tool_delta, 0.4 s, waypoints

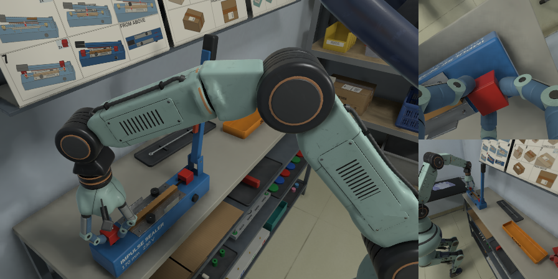R -207 549 446, 0 100 1, -99 0 10, 29, tips 0 -24 146, 18 10 145, -20 12 146. Base. Camera 1489, 1 57 82, 100 -1 0

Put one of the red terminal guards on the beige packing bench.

R500500484500500500485t500515494i485491492m517487491 B500500500
